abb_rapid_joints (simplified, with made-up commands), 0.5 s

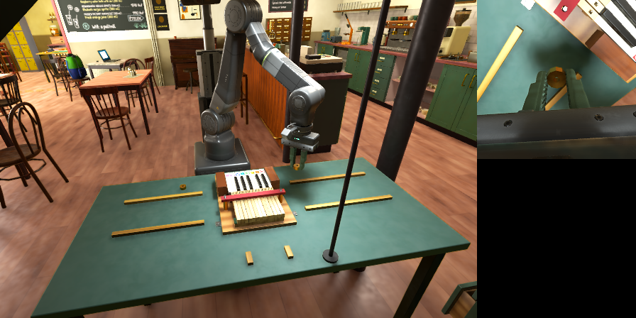R joints -41 28 93 0 59 -93, 436 239 884, 0 0 -100, -72 -69 0, 23. Torso joints 355. Base. Camera 1131 -67 1323, -86 13 -49, 16 99 -3
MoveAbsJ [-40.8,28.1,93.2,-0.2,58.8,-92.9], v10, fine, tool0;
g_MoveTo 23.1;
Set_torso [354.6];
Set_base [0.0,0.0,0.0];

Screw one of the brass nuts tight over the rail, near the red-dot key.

MoveAbsJ [-35.8,27.4,92.4,-0.2,60.3,-139.4], v100, fine, tool0;
g_MoveTo 0.1;
